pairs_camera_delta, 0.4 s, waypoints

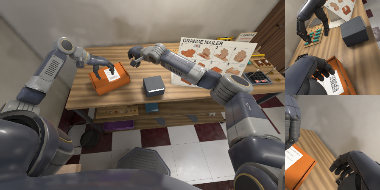R -54 -206 676, -21 27 94, -56 -82 11, 52, tips 15 13 124, 21 80 125, 4 80 125, -13 81 122, -28 83 109. L -217 -118 651, 4 59 80, -85 44 -28, 64, tips 15 -8 124, 21 -85 125, 4 -88 125, -13 -85 122, -27 -86 110. Base. Head 9 57. Camera 629, 0 -54 -84

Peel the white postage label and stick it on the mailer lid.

R: position x=+0 y=+0 z=+1 grip=-1 thumb thumb_x=+0 thumb_y=+0 thumb_z=+0 index index_x=+0 index_y=+0 index_z=+0 middle middle_x=+0 middle_y=+0 middle_z=+0 ring ring_x=+0 ring_y=-1 ring_z=+0 little little_x=+0 little_y=+0 little_z=+0 | L: position x=-66 y=+21 z=-54 rotation rx=-0.3 ry=+0.1 rz=+0.0 grip=-1 thumb thumb_x=+0 thumb_y=+0 thumb_z=+0 index index_x=+0 index_y=+0 index_z=+0 middle middle_x=+0 middle_y=+1 middle_z=+0 ring ring_x=+0 ring_y=-1 ring_z=+0 little little_x=-1 little_y=-4 little_z=-1 | base forward=+0 left=+0 turn_left=+0.0 | head pan=-0.1 tilt=+0.0
